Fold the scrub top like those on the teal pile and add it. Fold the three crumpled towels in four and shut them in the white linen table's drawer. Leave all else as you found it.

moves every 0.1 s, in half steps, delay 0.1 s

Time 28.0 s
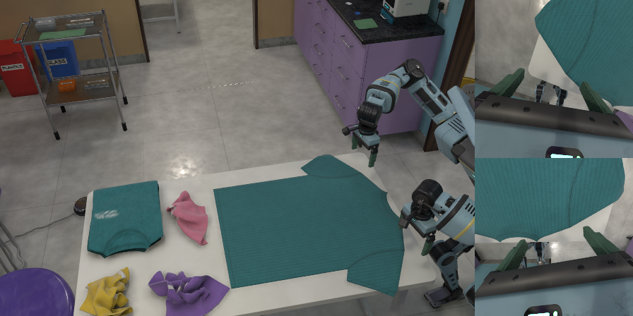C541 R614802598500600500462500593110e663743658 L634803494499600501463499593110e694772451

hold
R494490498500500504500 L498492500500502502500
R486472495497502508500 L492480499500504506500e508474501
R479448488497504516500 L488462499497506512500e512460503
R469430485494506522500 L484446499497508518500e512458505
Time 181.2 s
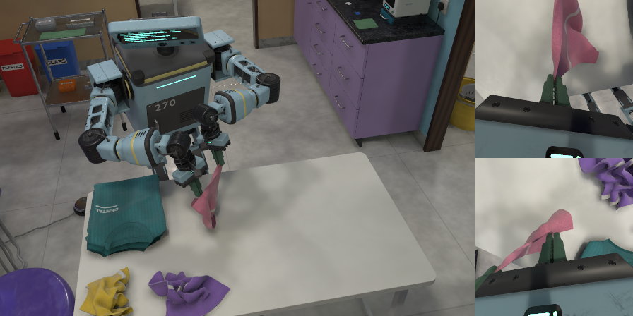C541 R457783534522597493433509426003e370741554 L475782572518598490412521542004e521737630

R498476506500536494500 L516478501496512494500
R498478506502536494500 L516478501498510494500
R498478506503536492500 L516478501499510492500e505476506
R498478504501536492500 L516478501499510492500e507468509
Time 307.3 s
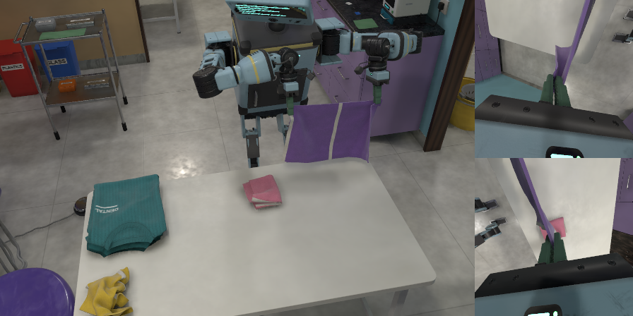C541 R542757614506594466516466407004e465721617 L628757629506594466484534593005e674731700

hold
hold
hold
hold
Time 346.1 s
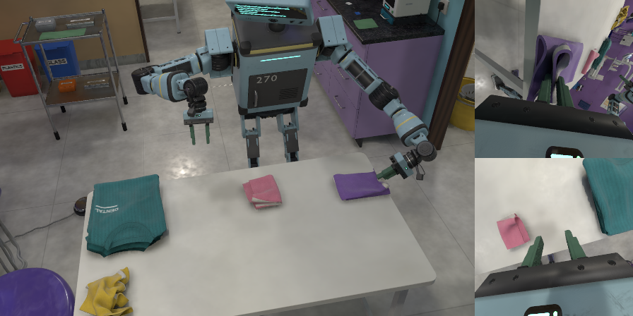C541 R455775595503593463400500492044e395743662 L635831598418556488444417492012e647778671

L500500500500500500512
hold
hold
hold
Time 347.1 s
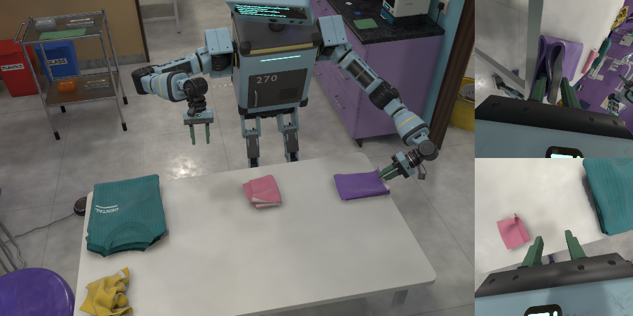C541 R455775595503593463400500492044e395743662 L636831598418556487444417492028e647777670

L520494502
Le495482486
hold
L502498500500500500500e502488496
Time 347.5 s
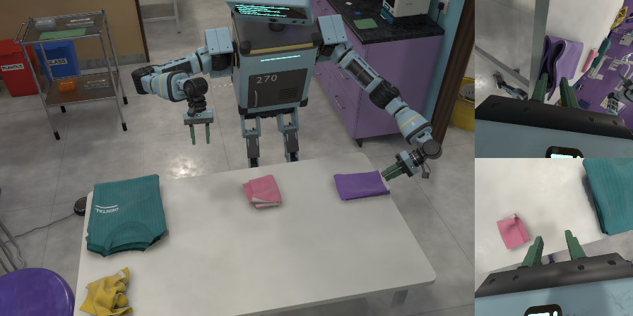C541 R455775595503593462400500492044e395743662 L640830598418556488444417492025e646774667

Le504494498
hold
Le504492498
hold
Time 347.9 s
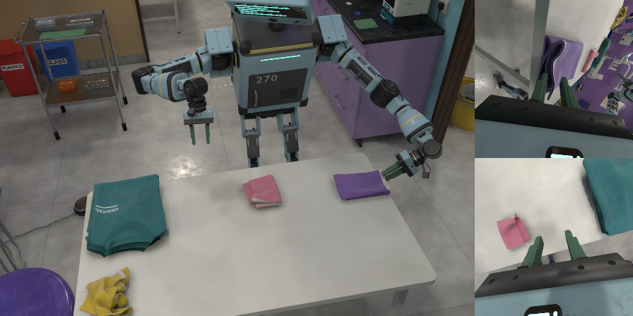C541 R456775595503593463400500492044e395743662 L640830599418556488445417492025e647772666

L502500500
L514498503
L526490506500500500505
L530484504500498496500e514484501
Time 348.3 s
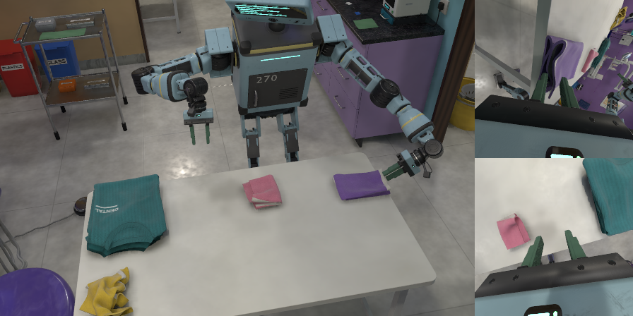C541 R455775595503593463400500492044e395743662 L642829599418556487445417492025e646771665

L528480504499498492505
L521476508499496488500
L509472509499494484500
L503472508497494484500
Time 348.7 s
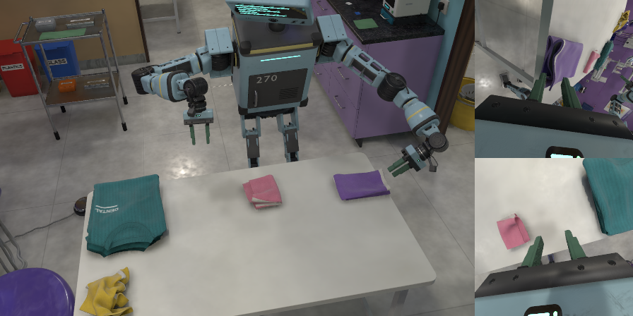C541 R456775595503593462400500492044e395743662 L647825600423562485439421491031e654767671

L502470506497494484503
L499464510496492480500
L495454514494492475500
L486448521494492471504
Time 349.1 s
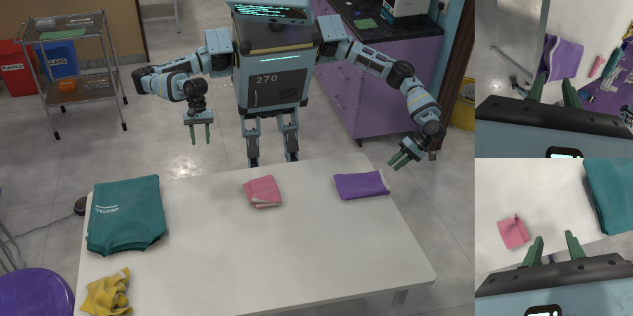C541 R455775595503593463400500492044e395743662 L647817602433572480429431489034e665760684

L470446526495492467500
L459444531493492465503e529462559
L455442532491494465500
L455442532493494465503
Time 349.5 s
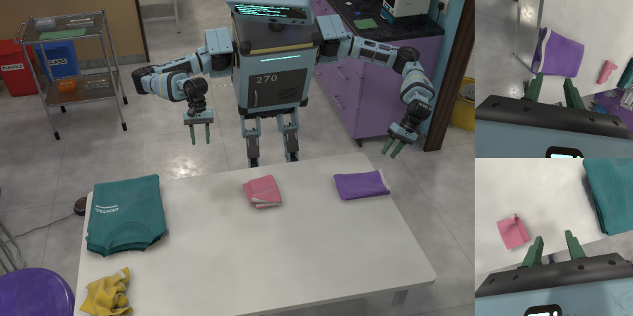C541 R455775595503593463400500492044e395743662 L641806608454585473415450486041e673751697

L453440532493494465500
L449446534493494465500
L441454533495496467500
L435462533499498468500
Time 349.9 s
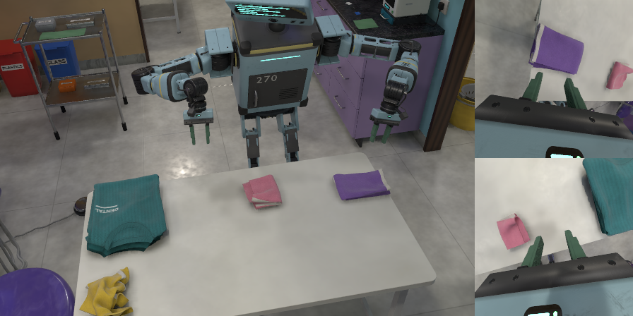C541 R455775595503593463400500492044e395743662 L630794615479592467405473484044e675745703

L431464535499500468500
L435466533498500470500
L450474526498500476500
L466482517499500484500
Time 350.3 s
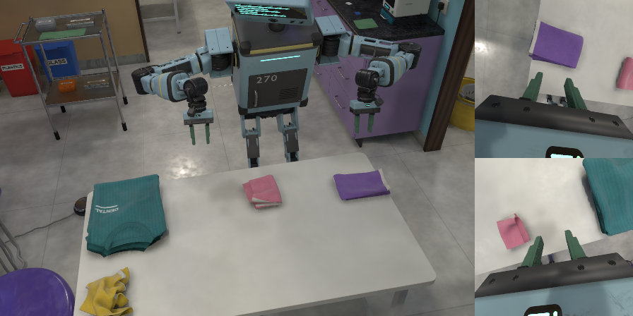C541 R455775595503593463400500492044e395743662 L616787622501594466401495484044e673743694

L485492509501500492500
hold
hold
hold
hold
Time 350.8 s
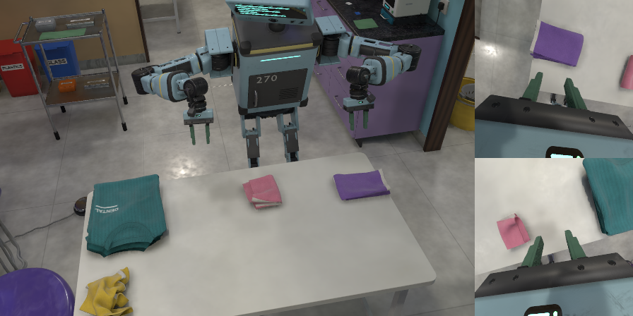C541 R456775595503593463400500492044e395743662 L613785624506594466401500484044e671742688

B501498500
B502495500
L498500498 B503492500
B504489500
B505487499
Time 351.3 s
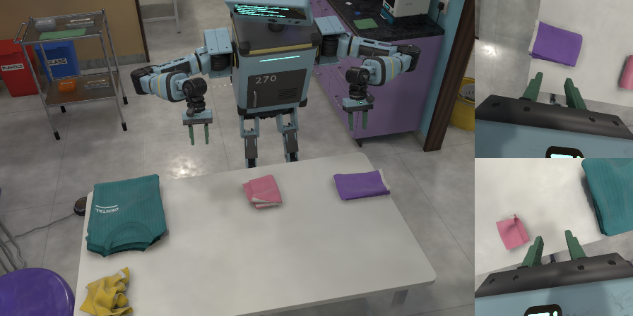C541 R454775594503593462400500492044e393743661 L612785623506594466401500484044e669742687

B507484499
B508481500
B509479500
B509477499
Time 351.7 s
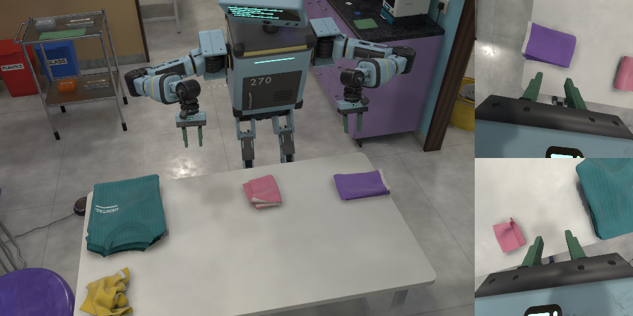C541 R449775591503593462400500492044e387743657 L606785619506594466401500484044e663742683

B510474499
B511472499
B512470500
B513468499
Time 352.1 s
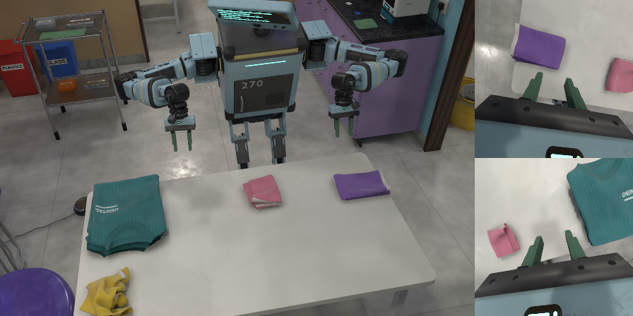C541 R439775585503593462400500492044e377743652 L597785613506594466401500484044e653742677

B514466499
B514465499
B514464499
B515463499
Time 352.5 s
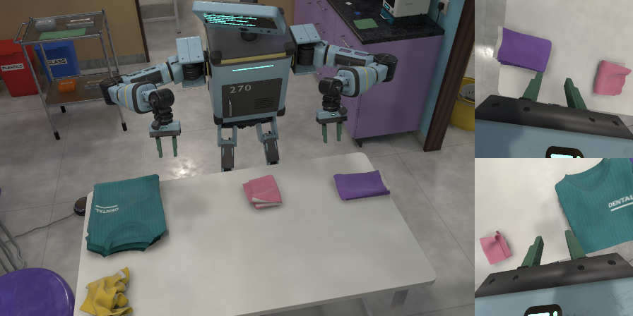C541 R426775577503593462400500492044e364743644 L583785605506594466401500484044e639742668

B515461499
B516460499
B516460499
B516460499
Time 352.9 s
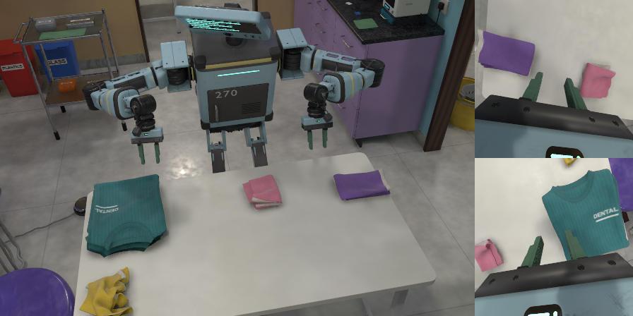C541 R408775567503593462400500493044e348743635 L566785594505594466401500485044e624742658

B516460499
B516460499
B516460499
B516460499
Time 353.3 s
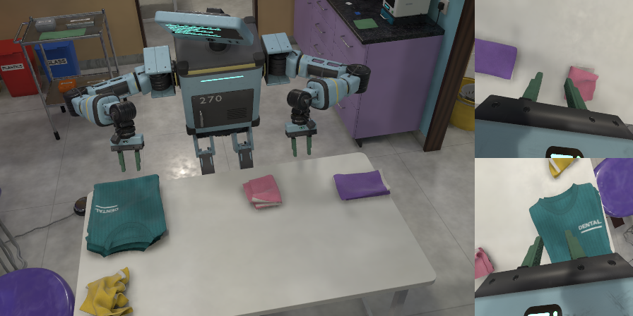C541 R392775558503593462400500493044e332743626 L550785584505594466401500485044e608742648

B516461499
B516462499
B515463499
B514464499
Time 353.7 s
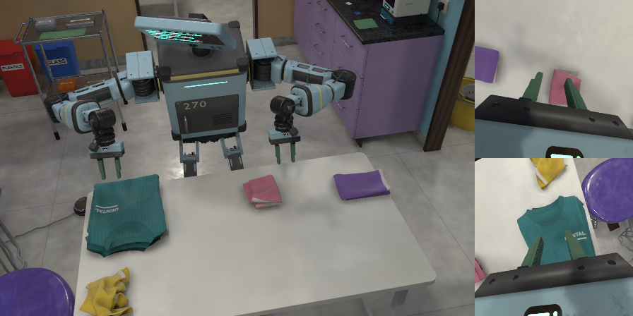C541 R376775548503593462400500493044e317743616 L534785574505594466401500485044e592742638

B514465499
B513467500
B512469500
B512471499
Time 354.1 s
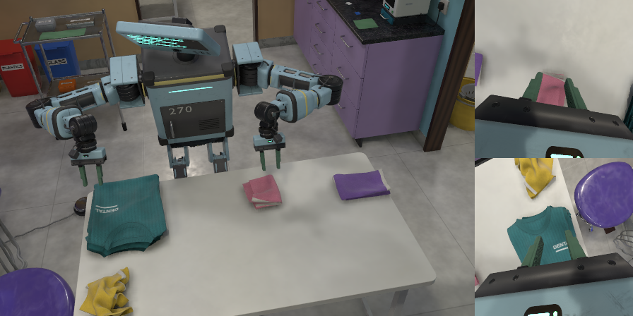C541 R362775540503593462400500494044e303743608 L520785566505594466401500485044e579742630

B511473499
B510475499
B509477500
B508480500
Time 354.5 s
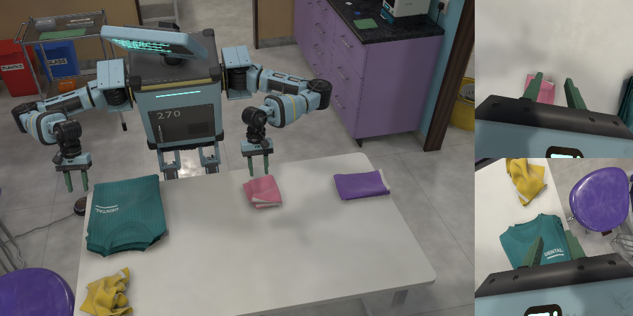C541 R351775534503593463400500494044e292743602 L509785559505594466401500486044e568742623

B507482500
B506485499
B505488499
B504491500
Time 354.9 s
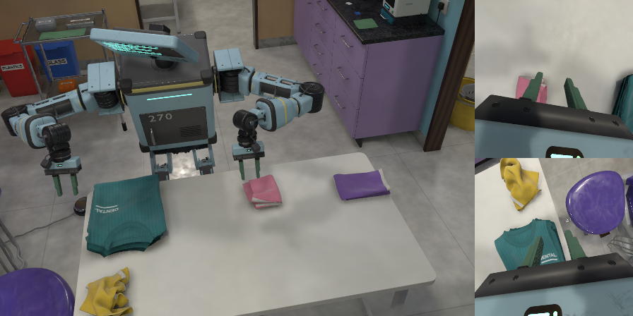C541 R343775529503593462400500494044e284743598 L501785555505594466401500486044e560742618

B503493500
hold
hold
hold
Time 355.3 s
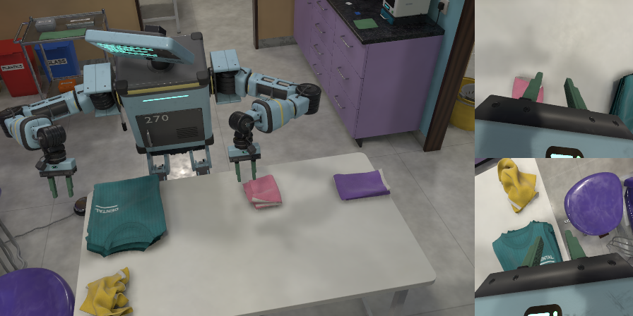C541 R340775528503593463400500494044e282743596 L498785553505594466401500486044e557742616

R507508487500502500500
R511518467498506500500
R518530447498508502500
R523536436498510502503
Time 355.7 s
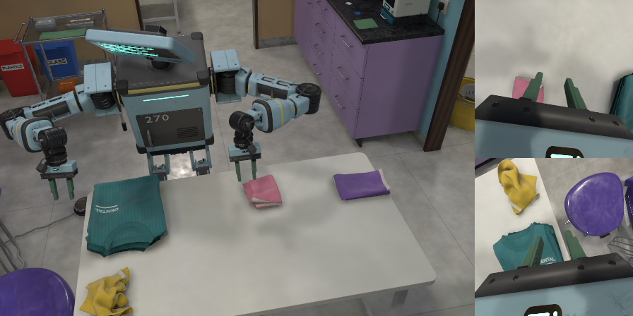C541 R342776525502592462400500496044e283745593 L499785553505594466401500486044e558742617

R526540430496512500500
R526540430496514500494
R526540430496512502500
R526538428494512502500
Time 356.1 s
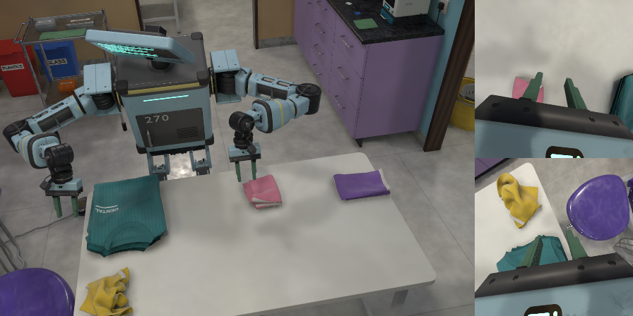C541 R347783512499592461400500503047e291751582 L499785553505594466401500486044e558742617

R526538428494512502500
R526538430496512502500e550518454
R524540430496512502500e552514456
R522542430494512500500
